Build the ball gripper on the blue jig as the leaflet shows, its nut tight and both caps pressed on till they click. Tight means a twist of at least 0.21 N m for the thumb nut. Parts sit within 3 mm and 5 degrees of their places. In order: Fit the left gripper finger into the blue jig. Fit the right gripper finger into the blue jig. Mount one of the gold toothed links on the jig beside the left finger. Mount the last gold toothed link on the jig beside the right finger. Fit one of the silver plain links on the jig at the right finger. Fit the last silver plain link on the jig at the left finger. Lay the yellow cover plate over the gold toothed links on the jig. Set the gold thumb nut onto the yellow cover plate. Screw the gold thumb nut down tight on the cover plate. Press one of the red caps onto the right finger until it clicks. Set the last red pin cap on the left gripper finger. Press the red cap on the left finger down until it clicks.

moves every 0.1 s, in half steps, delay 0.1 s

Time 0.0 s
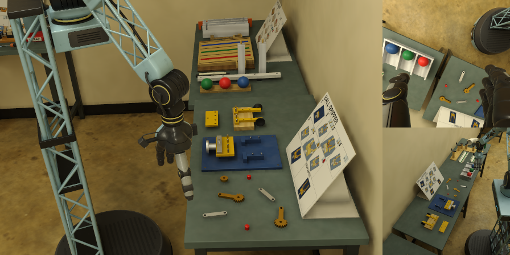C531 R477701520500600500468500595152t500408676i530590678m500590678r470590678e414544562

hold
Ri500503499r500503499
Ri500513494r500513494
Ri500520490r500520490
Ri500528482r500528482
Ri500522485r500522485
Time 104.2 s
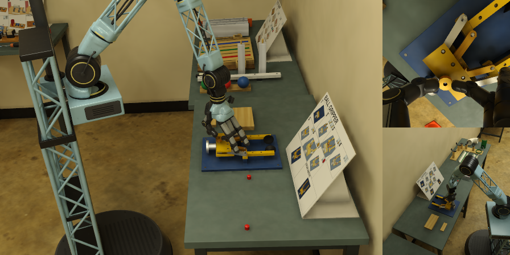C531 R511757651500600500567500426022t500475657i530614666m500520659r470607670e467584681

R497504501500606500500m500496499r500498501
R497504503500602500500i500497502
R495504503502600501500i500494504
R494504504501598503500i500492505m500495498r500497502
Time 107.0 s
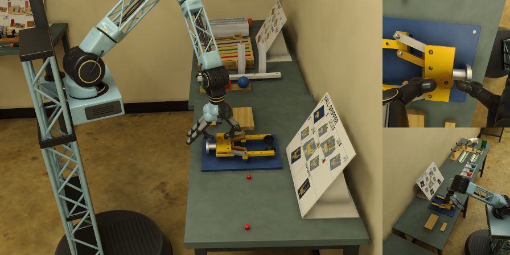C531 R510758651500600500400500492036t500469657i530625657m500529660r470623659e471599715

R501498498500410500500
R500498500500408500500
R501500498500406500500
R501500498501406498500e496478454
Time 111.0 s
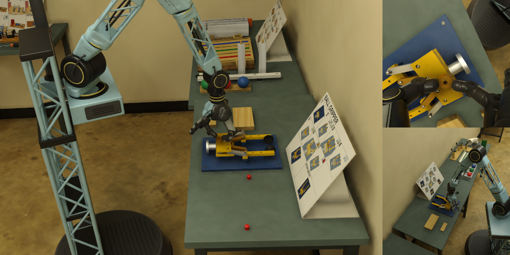C531 R511757652500600500428500569022t500474658i530619662m500520659r470618662e462583640

R499502502500618500500r500497502
R499502502500618500500i500499500r500495503
R499502502500618500500i500498501r500495503
R499502502500618500500i500496503r500495503
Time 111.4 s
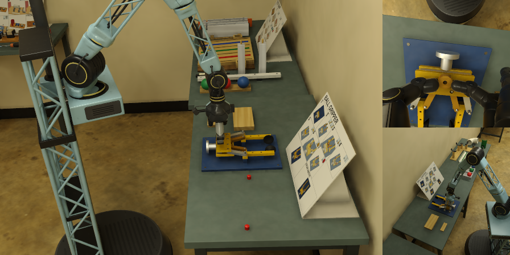C531 R511757652500600500509500600022t500474657i530614665m500520659r470615665e464582652

R499502502500618500500i500495503m500498499r500496503
R499504502502618501500i500495503r500496503e510504556
R499504502502618501500i500496502r500496503
R499504504500618500500i500496502m500498500r500496502
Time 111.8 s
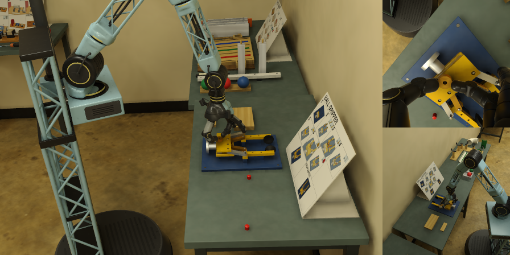C531 R511757651500600500583500555021t500474657i530609669m500519659r470609669e465582663

R499504504500618500500i500496502r500497502
R499504502500618500500i500497502r500497501
R499504502501616503500i500498502r500498501
R499504502501614503500i500498501r500498501
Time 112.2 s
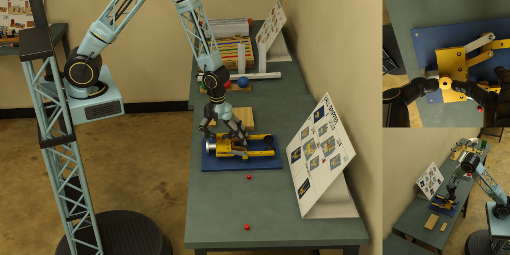C531 R511757651501600500595499469022t500474657i530605671m500519659r470605671e467583674

R499504504500610500500i500497501r500498501
R499504504500608500500i500497501
R499504504499604502500r500498501
R497504501499602502500i500499501m500496499
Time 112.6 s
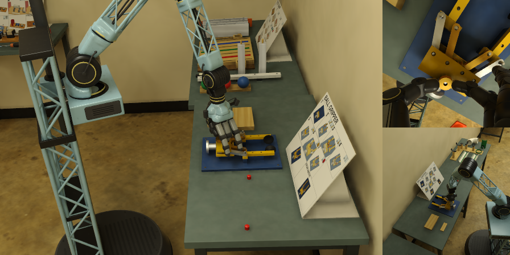C531 R511757651501600500540500408022t500475657i530602672m500521660r470602672e468586686

R497506503500600500500r500498501
R495506503502600501500i500498502r500497502e508526558
R494504504502598501500i500497502m500495498r500497502
R496504507501594503500t500502499i500496502m500494498r500496502
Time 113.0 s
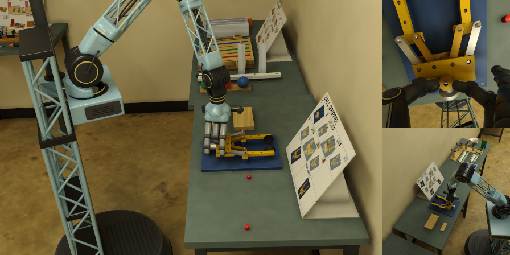C531 R511757650501600500465500406022t500475657i530601673m500521660r470601673e470590698

R496504505501592503500r500496502
R499504504500592500500t500502499i500497501m500492497
R500504506500592500500i500497501r500498501
R500504506501590503500e507532549
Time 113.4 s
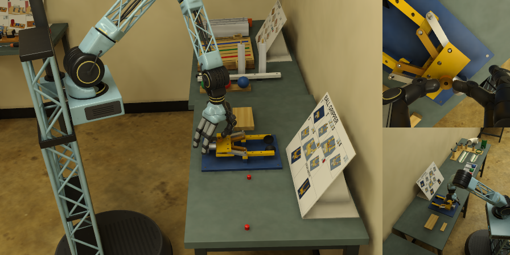C531 R510757650500600500412500452022t500476657i530597675m500521659r470596676e470595708

R501506504501588503500r500499500
R501506504500586500500m500494498
R501504504500576500500t500501500m500497500e502528537
R501504504501564503500t500499500m500500501r500501500
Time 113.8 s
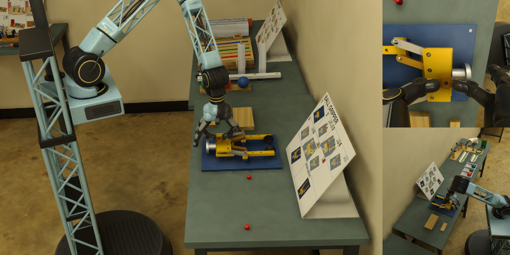C531 R510757651501600500401501517022t500476657i530595676m500521659r470595676e471601717

R501504503499540502500m500501500
R501504503500514500500t500499500m500502500
Rt500498500
Rt500497500m500503500
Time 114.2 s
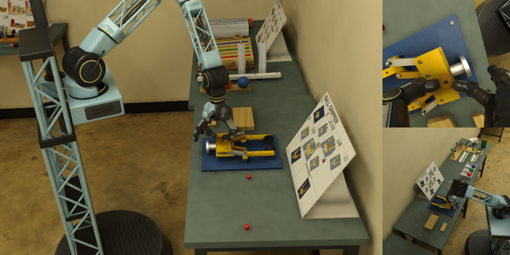C531 R510758651500600500412500547023t500475657i530595676m500522659r470596676e471604722

Rt500495500i500507497m500507500r500507497
Ri500516491m500507501r500517490
Ri500517491m500504501r500520487
R498500499500496500500t500498501i500516490r500519487
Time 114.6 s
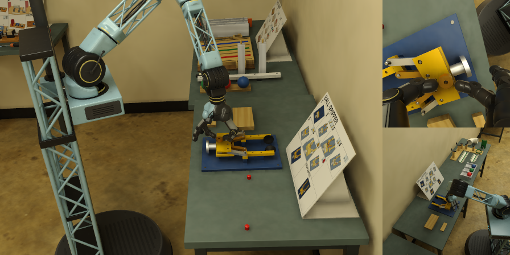C531 R510758651500600500412500547033t500471657i530601673m500528659r470602673e471604721

R498500499500476500500i500514490r500513490
R500500500500450500500i500512491r500508493
R501500498500428500500i500509493r500504496
R501500498498418499500e498478470
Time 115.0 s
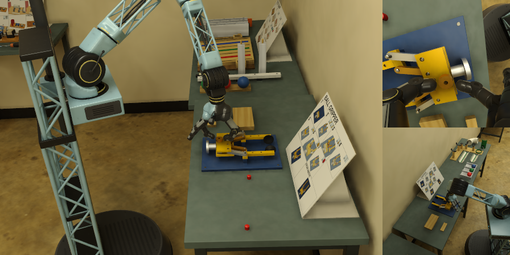C531 R510758651500600500404500529036t500469658i530620661m500529660r470621660e471603719

R500500500500414500500r500502499
R500498500500412500500
R499498497500410500500e496474461
R499498497498408499500
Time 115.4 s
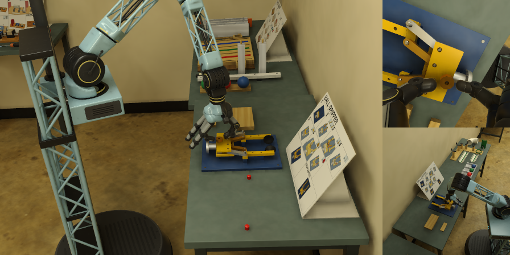C531 R510758651500600500406500466036t500469658i530624657m500529660r470625656e471597711

R500500500500406500500
R502500501500406500500
R501500498501404498500
R500498500501402498500
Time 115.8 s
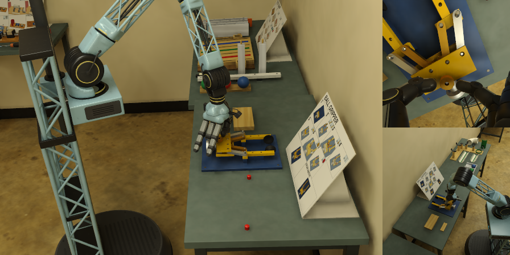C531 R511758651500600500450499413036t500469658i530624657m500529660r470625657e470592701

R500498500500400500500e495480454
R502500501500400500500
R501500503500398500500
R500498500500396500500
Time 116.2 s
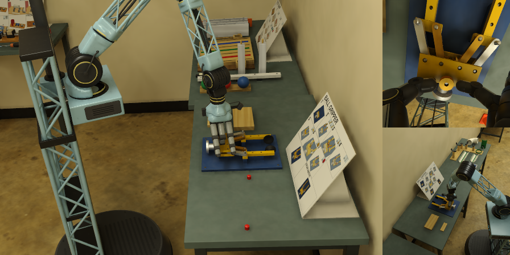C531 R511758651500600500523500403036t500469658i530624657m500529660r470625657e469587690

R500498500500392500500
R500500500500388500500
R500500500500384500500
R499500502500382500500
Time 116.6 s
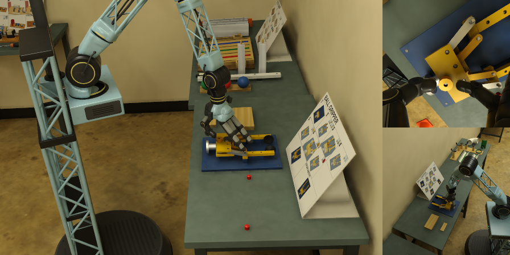C531 R511758651500600500587500451036t500469658i530624657m500529660r470625657e468584678

R499500502500382500500
R499500502500384500500
R498498499500384500500
R498498499500382500500
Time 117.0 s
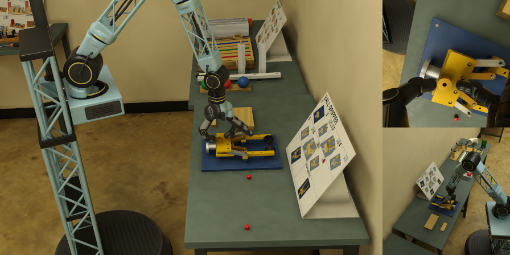C531 R511758652500600500593500537036t500469658i530624657m500529660r470625657e466582666

R498500499500382500500
R499502502500384500500e495502454
R499500502500384500500
R498500499500384500500
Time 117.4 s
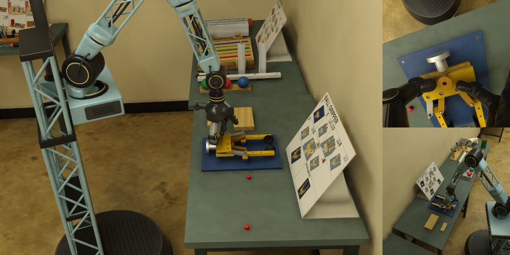C531 R511758652500600500529500596036t500469658i530624657m500529660r470625657e464582656

R497500497500384500500
R499500497499384502500
R500500500499384502500
R500500500500386500500e491510446
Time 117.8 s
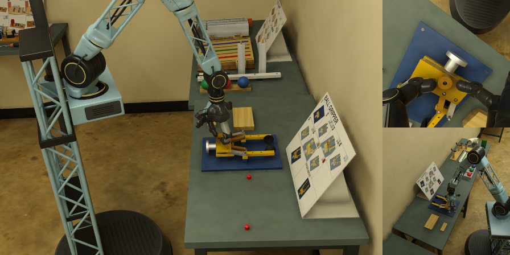C531 R510758652500600499444500583036t500469658i530624657m500529660r470625657e463583644

R499500497502394501500t500502500m500497500
R498500499502414501500t500505500m500495500
R500500500500442500500m500495500
R500500500500472500500t500504500m500495500
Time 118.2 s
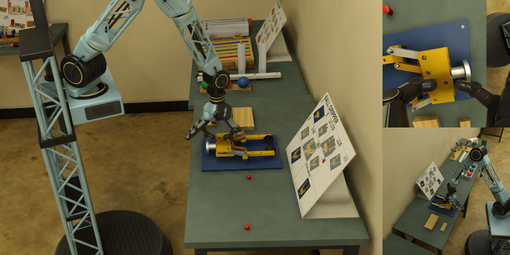C531 R510758652500600500402500519032t500471658i530624657m500527660r470625657e461585632

Rt500503500m500496500
hold
Rt500498500m500499500
R499500502500508500500t500501499i500498501m500495498r500498501
